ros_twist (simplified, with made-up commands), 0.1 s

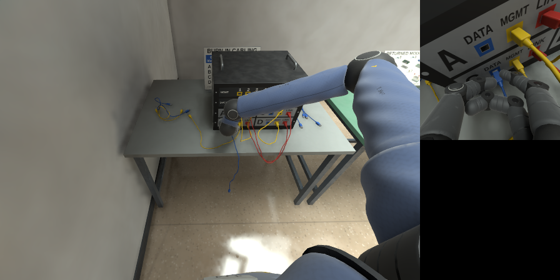R 879 -315 867, 73 -28 -62, -57 -75 -33, 0, tips 0 2 167, 15 28 178, -15 -24 120. Base. Head -14 46. Camera 133 -25 1572, 67 -16 -72, -24 -97 0

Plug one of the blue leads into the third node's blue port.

twist: {linear: {x: 0.028, y: -0.003, z: 0.003}, angular: {x: 0.00, y: 0.00, z: 0.00}}
gripper: {position: 0.000}
thumb: {thumb_x: 0.000, thumb_y: 0.000, thumb_z: 0.000}
index: {index_x: 0.000, index_y: 0.000, index_z: 0.000}
middle: {middle_x: 0.000, middle_y: 0.000, middle_z: 0.000}
cmd_vel: {linear: {x: 0.000, y: 0.000}, angular: {z: 0.00}}
head: {pan: 0.00, tilt: 0.00}
